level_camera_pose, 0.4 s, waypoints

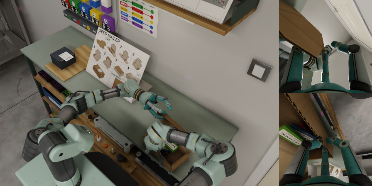R 65 1064 654, -6 96 28, -97 -12 21, 0, tips 0 -6 145, 7 6 146, -6 1 145. L 126 924 758, 73 0 -68, 65 -27 71, 38, tips 0 27 146, 23 -14 146, -24 -13 146. Base. Camera 1106, 0 72 69, 100 0 0
R516766413494596528403488521000t500500500i500500500m500500500 L531731440573500432565473571038t500500500i500500500m500500500 B500500500

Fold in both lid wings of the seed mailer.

R516766413494596528403488521040t500527480i466479467m534482466 L530732438578500438553449567024t500492498i491505497m509505497
